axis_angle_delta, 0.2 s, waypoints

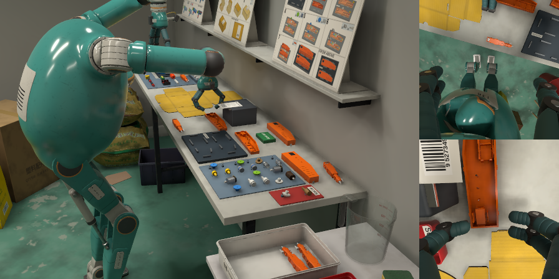R 504 -68 33, -2 -13 -99, -98 20 -1, 50, tips 0 -34 131, 12 33 132, -12 33 132. L 298 -59 311, 0 0 -100, 0 -100 0, 126, tips 0 75 145, 12 -74 147, -12 -74 147. Base. Camera -385 -1627 661, 45 80 -39, 87 -50 -2

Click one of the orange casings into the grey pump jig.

right position: 0.8 0.0 -0.4; rotation: 0.13 -0.94 -0.30 0.1; gripper: 5.0; thumb: 0.0 0.0 0.0; index: 0.0 0.0 0.0; middle: 0.0 0.0 0.0
left position: 0.0 0.0 0.0
